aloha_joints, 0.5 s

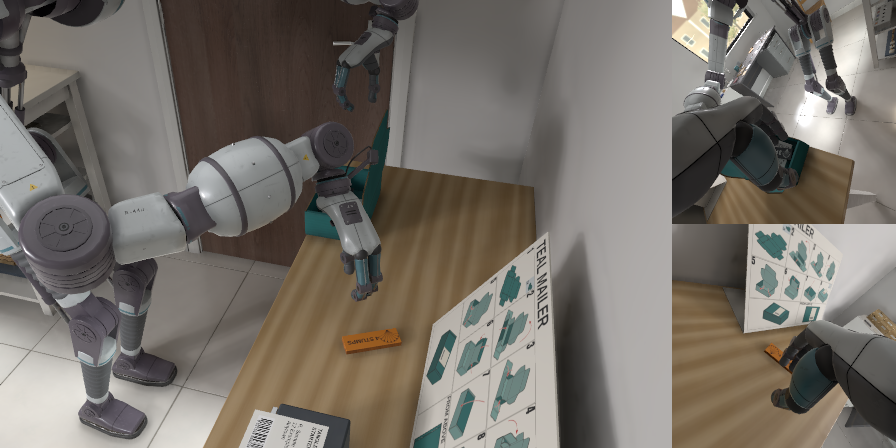R joints 79 31 -68 92 27 -104 101, 791 -165 884, -1 0 -100, 61 -80 0, 46, tips 21 25 153, 30 91 155, 6 92 154. L joints 119 57 -110 86 134 -81 -116, 677 335 1014, 13 -11 -98, 67 75 1, 56, tips 21 -20 153, 30 -96 155, 6 -97 155. Torso joints 497. Base. Camera 938 -922 1593, -19 77 -60, 97 25 2
[2.072, 0.997, -1.920, 1.492, 2.335, -1.412, -2.021, 0.47, 0.021, -0.020, 0.153, 0.030, -0.096, 0.155, 0.006, -0.097, 0.155, 1.371, 0.535, -1.185, 1.601, 0.464, -1.819, 1.764, 0.39, 0.021, 0.025, 0.153, 0.030, 0.091, 0.155, 0.006, 0.092, 0.154, 0.497, 0.000, 0.000, 0.000]

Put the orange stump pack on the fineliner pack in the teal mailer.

[2.074, 0.998, -1.920, 1.493, 2.335, -1.412, -2.020, 0.48, 0.022, -0.019, 0.154, 0.030, -0.096, 0.155, 0.006, -0.096, 0.155, 1.374, 0.539, -1.182, 1.513, 0.464, -1.777, 1.779, 0.42, 0.022, 0.024, 0.153, 0.030, 0.092, 0.155, 0.006, 0.093, 0.154, 0.496, 0.000, 0.000, 0.000]
